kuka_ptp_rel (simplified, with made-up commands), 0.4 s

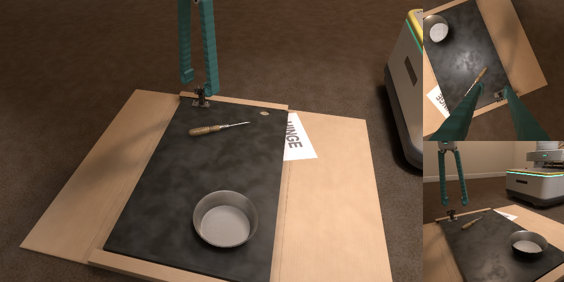R joints -9 57 97 1 26 -53, 938 135 153, 0 1 -100, 87 -49 0, 80. Torso joints 33. Camera 691 913 681, 19 -70 -69, -97 -24 -2

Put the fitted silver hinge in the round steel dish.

PTP_REL {A1 3.57, A2 1.58, A3 -0.97, A4 -0.06, A5 -0.63, A6 -27.85}
